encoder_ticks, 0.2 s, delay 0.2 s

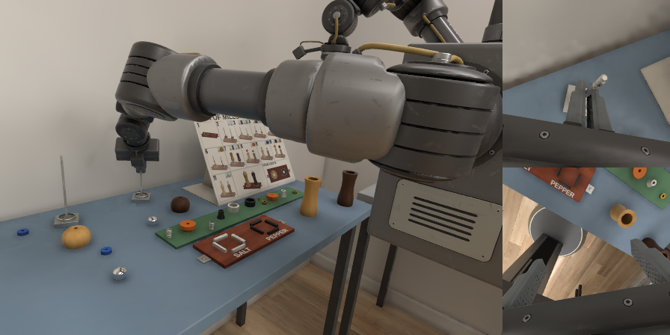R joints 137 15 -98 120 -69 41 -26, 378 -83 326, 0 0 -100, 71 -71 0, 110. L joints 93 17 -115 48 -32 13 -78, 819 180 101, 54 -35 -77, -54 -84 0, 5. Torso joints 729. Camera -19 605 392, 65 -71 -28, -72 -69 9
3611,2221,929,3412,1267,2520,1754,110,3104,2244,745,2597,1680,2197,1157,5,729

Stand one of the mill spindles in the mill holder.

3612,2221,930,3414,1268,2520,1757,110,3154,2277,752,2669,1654,2215,1142,0,729
